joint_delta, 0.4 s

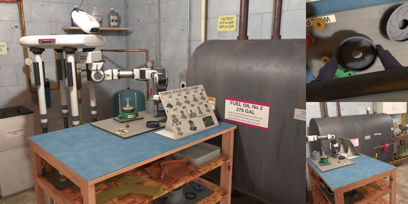R joints -25 90 89 89 90 91 146, 769 -190 75, 0 0 -100, -50 -86 0, 83. Torso joints 674. Base. Camera 1122 -1962 542, -22 95 -21, 97 22 -1

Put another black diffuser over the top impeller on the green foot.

R461548432618438560337496
